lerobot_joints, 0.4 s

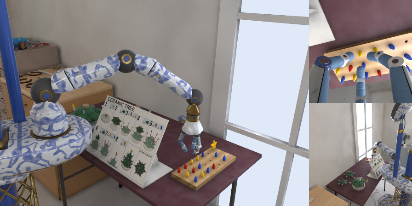R joints 2 67 -29 62 31 58 -10, 636 -165 834, -1 0 -100, 93 -37 -1, 30, tips 0 -23 146, 20 12 146, -20 12 146. Torso joints 572. Base. Camera 30 -1147 1514, 37 85 -37, 92 -39 1
{"j1.pos": 1.8, "j2.pos": 67.3, "j3.pos": -28.5, "j4.pos": 62.1, "j5.pos": 31.1, "j6.pos": 58.2, "j7.pos": -10.1, "grip.pos": 21, "thumb_x.pos": 0.0, "thumb_y.pos": -23.1, "thumb_z.pos": 146.3, "index_x.pos": 19.9, "index_y.pos": 11.8, "index_z.pos": 146.1, "middle_x.pos": -19.7, "middle_y.pos": 11.7, "middle_z.pos": 146.4, "t1.pos": 572.1, "forward.pos": 0.0, "left.pos": 0.0, "turn_left.pos": 0.0}

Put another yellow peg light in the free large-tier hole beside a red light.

{"j1.pos": 4.1, "j2.pos": 70.5, "j3.pos": -27.6, "j4.pos": 59.9, "j5.pos": 31.5, "j6.pos": 56.5, "j7.pos": -11.2, "grip.pos": 21, "thumb_x.pos": 0.0, "thumb_y.pos": -23.2, "thumb_z.pos": 146.3, "index_x.pos": 20.0, "index_y.pos": 11.9, "index_z.pos": 146.1, "middle_x.pos": -19.4, "middle_y.pos": 11.2, "middle_z.pos": 146.4, "t1.pos": 572.1, "forward.pos": -0.1, "left.pos": 0.0, "turn_left.pos": 0.0}
